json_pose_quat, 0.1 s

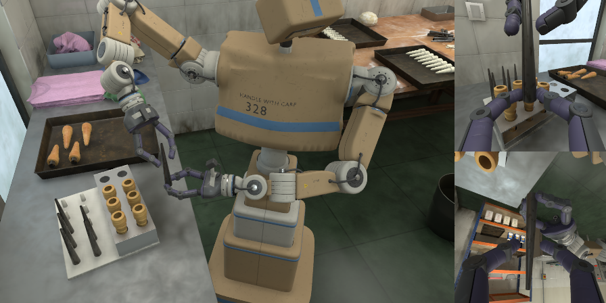R 402 -256 283, 36 60 -72, -86 52 0, 27, tips 0 -22 146, 0 21 146. L 401 -247 194, 11 -99 -7, -99 -11 3, 14, tips 0 14 145, 0 -16 146. Base. Camera 1025 70 863, -75 -19 -63, -24 97 0
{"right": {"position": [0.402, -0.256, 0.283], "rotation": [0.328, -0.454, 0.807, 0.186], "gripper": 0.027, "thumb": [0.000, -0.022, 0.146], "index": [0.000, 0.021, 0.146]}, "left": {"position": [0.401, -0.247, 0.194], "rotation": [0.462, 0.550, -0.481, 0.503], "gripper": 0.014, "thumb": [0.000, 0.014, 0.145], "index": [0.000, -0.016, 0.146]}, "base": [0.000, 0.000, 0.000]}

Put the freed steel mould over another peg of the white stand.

{"right": {"gripper": 0.018, "thumb": [0.000, -0.017, 0.146], "index": [0.000, 0.016, 0.146]}, "left": {"position": [0.401, -0.247, 0.195], "gripper": 0.000, "thumb": [0.000, 0.002, 0.139], "index": [0.000, 0.004, 0.137]}}
